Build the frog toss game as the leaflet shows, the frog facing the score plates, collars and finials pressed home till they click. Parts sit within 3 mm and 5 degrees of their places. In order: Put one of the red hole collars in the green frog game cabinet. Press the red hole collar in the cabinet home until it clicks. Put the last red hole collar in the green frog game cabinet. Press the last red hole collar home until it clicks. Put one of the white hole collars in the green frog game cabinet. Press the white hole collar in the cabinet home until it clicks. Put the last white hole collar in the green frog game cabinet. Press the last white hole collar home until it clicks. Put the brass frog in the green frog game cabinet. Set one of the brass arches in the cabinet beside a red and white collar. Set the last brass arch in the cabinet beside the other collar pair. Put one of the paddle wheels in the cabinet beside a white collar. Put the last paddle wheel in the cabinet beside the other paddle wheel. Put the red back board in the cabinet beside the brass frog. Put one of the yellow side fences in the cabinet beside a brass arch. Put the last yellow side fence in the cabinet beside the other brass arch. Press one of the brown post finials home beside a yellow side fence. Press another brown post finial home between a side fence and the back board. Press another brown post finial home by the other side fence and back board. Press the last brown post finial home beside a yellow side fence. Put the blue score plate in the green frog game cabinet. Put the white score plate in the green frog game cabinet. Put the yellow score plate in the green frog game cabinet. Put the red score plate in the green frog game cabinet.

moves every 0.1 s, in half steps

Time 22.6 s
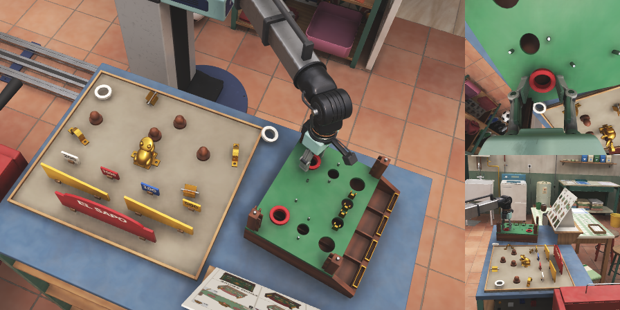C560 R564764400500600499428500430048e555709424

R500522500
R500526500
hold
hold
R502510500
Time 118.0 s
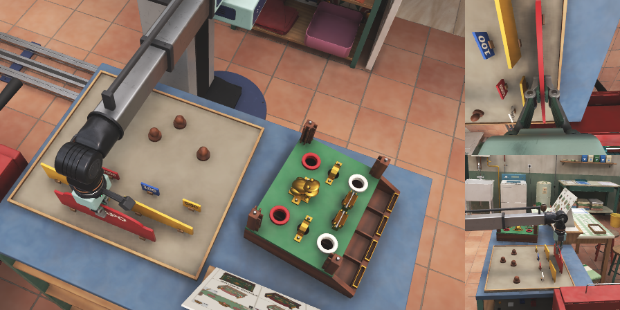C560 R434763362500600500462500407005e443707386

R535392507500516500500
R565384513500528500500
R590388520500540500500
R611402524500550500500
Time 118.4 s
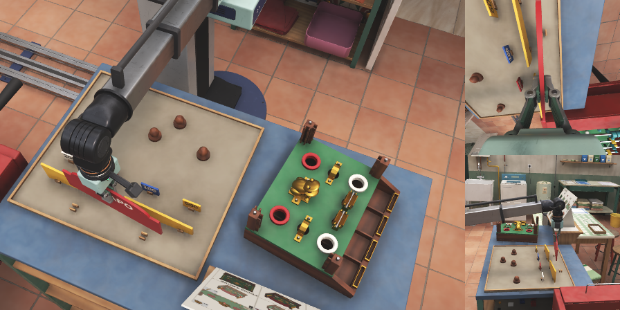C560 R441745364500600500452500412005e452690388

R627418527500556500500
R635432529502560500500
R641442530500564498500
R643450530500566498500
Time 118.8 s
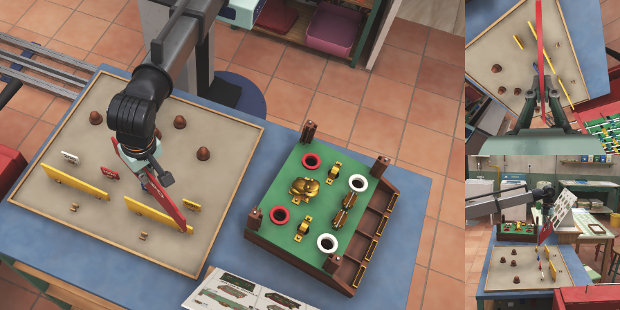C560 R467729370499600500422499438005e473678393

R645454531500566498500
R647460531500566500500
R649464532500566500500
R649470532500566498500
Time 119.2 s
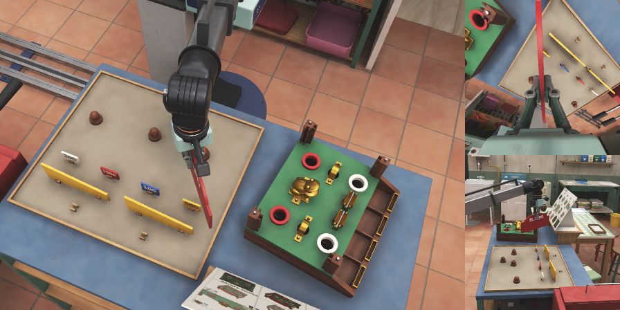C560 R493722375499600500403499474005e496672399

R649474532500568498500
R651478532500568498500
R651482532500568500500
R647494531500566500500
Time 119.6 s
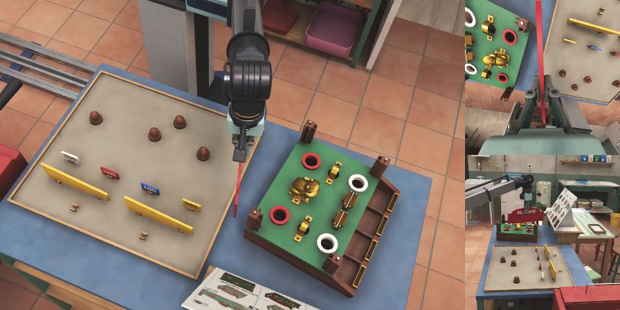C560 R519718381499600500401499515005e519669405

R637506527500562498500
R611520524500550498500
R580530516500538498500
R547534509500524498500
